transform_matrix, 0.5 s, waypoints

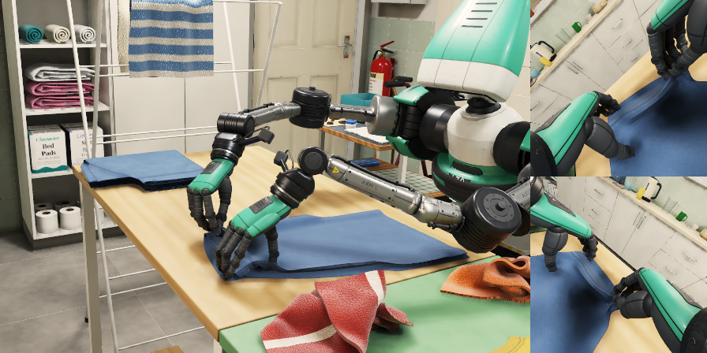R 742 -95 35, -7 22 -97, 95 31 1, 0, tips 19 52 120, 25 60 127, 4 52 123, -12 51 122, -28 53 109. L 751 50 17, 0 -3 -100, -98 18 0, 76, tips 15 -1 125, 21 -92 126, 4 -93 125, -13 -92 122, -28 -94 107. Base. Camera 1226 901 478, -49 -82 -29, -87 50 3
right matrix: -0.305 0.950 -0.065 0.742 0.924 0.312 0.220 -0.095 0.230 0.007 -0.973 0.035; gripper: 0.000; thumb: 0.019 0.052 0.120; index: 0.025 0.060 0.127; middle: 0.004 0.052 0.123; ring: -0.012 0.051 0.122; little: -0.028 0.053 0.109
left matrix: -0.182 -0.983 -0.003 0.751 -0.983 0.182 -0.031 0.050 0.031 -0.003 -1.000 0.017; gripper: 0.076; thumb: 0.015 -0.001 0.125; index: 0.021 -0.092 0.126; middle: 0.004 -0.093 0.125; ring: -0.013 -0.092 0.122; little: -0.028 -0.094 0.107
base: 0.000 0.000 0.000

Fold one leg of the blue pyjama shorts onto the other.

right matrix: -0.305 0.950 -0.066 0.743 0.924 0.312 0.220 -0.095 0.230 0.006 -0.973 0.034; thumb: 0.020 0.075 0.105; index: 0.019 0.036 0.117; middle: 0.005 0.049 0.121; ring: -0.013 0.051 0.122
left matrix: -0.183 -0.983 -0.008 0.747 -0.983 0.183 -0.031 0.050 0.032 0.002 -0.999 0.010; thumb: 0.015 -0.001 0.124; index: 0.021 -0.092 0.125; middle: 0.004 -0.092 0.126; ring: -0.013 -0.093 0.122; little: -0.028 -0.094 0.108
base: 0.000 0.000 0.001
